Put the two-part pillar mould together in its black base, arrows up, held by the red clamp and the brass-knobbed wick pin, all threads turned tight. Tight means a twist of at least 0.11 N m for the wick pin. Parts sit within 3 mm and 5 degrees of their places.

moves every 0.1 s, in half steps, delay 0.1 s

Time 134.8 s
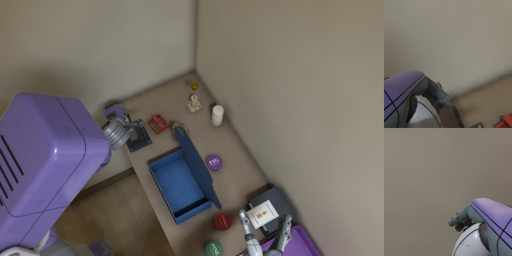C562 R543700296507491599595530496096t515488623i521606624m504606625r487607622e470747215 L443764395518596521548510413051t515487624i524422625m506421625r490458556e386753331

hold
L500502500504498501500
L502506501507498504500t505459488r500499499
L502510499509498506500
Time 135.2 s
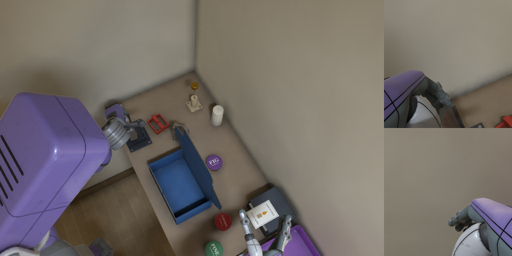C562 R543700296507491599595530496096t515488623i521606624m504606625r487607622e470747215 L443765395517596523549512414051t515487624i524422625m506421625r490458556e386753331

L502510499507498504500
L502512501
L500510500502498501500
L500512500
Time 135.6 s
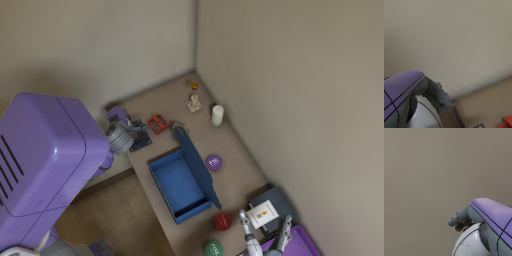C562 R543700296507491599595530496096t515488623i521606624m504606625r487607622e470747215 L444767395515595527549516415051t516488624i524422625m506422625r490457555e386753330

L501512498
L498510499
L496510499
L496508499e491500504
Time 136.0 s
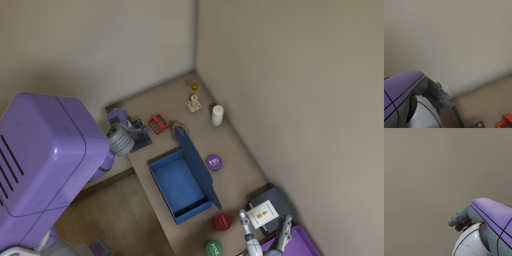C562 R543700296507491599595530496096t515488623i521606624m504606625r487607622e470747215 L444769395514595527550517415051t516488624i524422625m506422625r490457555e385754329

hold
L498506499
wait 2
L498504499t501474495i499514498m499512497
L500500500t500496500i500502500m500502500
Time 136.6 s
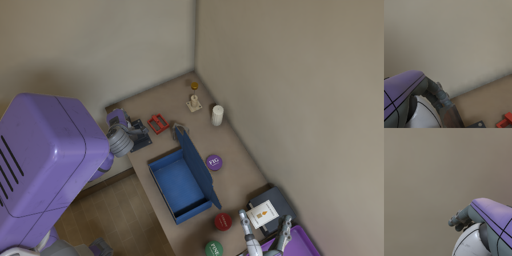C562 R543700296507491599595530496096t515488623i521606624m504606625r487607622e470747215 L443770395515595528550517415051t516488624i524422625m506422625r490457555e384754329

Lt500501500i500499500m500499500
L500498500t500501500i500498500m500498500
L500492500t500501500i500498500m500498500
L500484500t500501500i500498500m500498500
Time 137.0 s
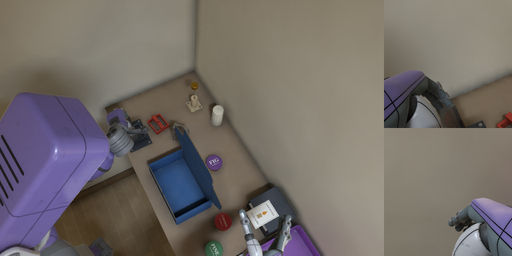C562 R543700296507491599595530496096t515488623i521606624m504606625r487607622e470747215 L443769395514595527550517415056t516491624i524420625m506420625r490457555e385754329

L500472500t500506499i500493500m500493500r500501503
L500462500t500509499i500488500m500488500r500501505
L500454500t499512500i500485500m500484500r500501505
L500452500500502500500t499512500i500485499m500483500r500501506
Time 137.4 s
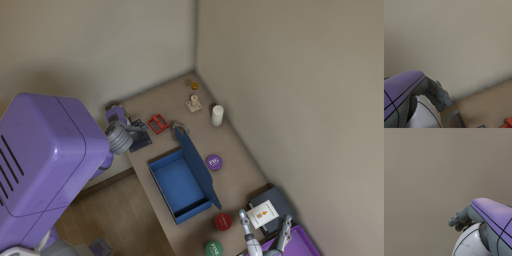C562 R542700296507491599595530496096t515488623i521606624m504606625r487607622e470747215 L443764395514595527550517415069t516496624i524412626m506412625r490458558e386753331

L508462502498518499500t500511499i500488499m500487500r500501505
L520474503494534498500t500508499r500501504e483492525
L534492505492550498500e472492528
L548502506490560497500t500501500e472490530
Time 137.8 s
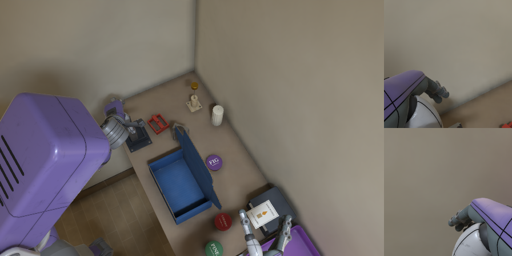C562 R543700296507491599595530496096t515488623i521606624m504606625r487607622e470747215 L445757395518596524540515409096t515511623i524395624m506395625r490459565e387752334

L556512508490566497500r500500501e474490535
L560510509490566497500e479484540
L558514509490566499500e484482545
L558510509490564499500e491476551
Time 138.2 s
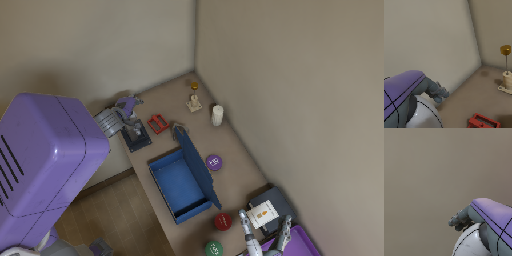C562 R543700296507491599595530496096t515488623i521606624m504606625r487607622e470747215 L456758395525597507497508400096t515512623i524395624m506394625r490460566e382750341

L554510508489566501500e496474555
L554506508491566502500
L550506507491566504500
L548504504491566504500
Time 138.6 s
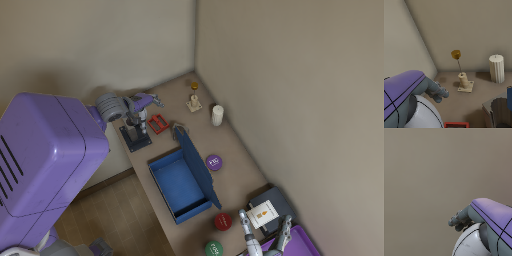C562 R542700296507491599595530496096t515488623i521606624m504606625r487607622e470747215 L467760396523597489453501412096t515512623i524395624m506394625r490459566e382745352

L547500504493568504500
L545500501494564507500
L544496499494566507500
L544496497494566509500
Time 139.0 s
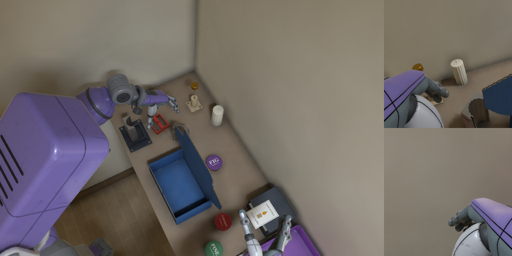C562 R542700296507491599595530496096t515488623i521606624m504606625r487607622e470747215 L476760396510597476418494443096t515512623i524395624m506394625r490459566e388737364

L541494494496564507500
L539494492498564508500
L538494487500566508500
L537496487499566510500
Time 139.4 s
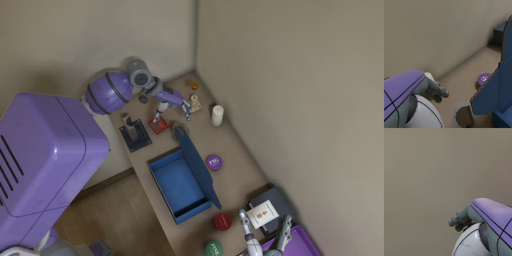C562 R543700296507491599595530496096t515488623i521606624m504606625r487607622e470747215 L484759395492596473402488485096t515512623i524395624m506394625r490459566e402728371

L532500488500560508500
L523506490502552507500
L515514491503542505500
L510514494503530505500
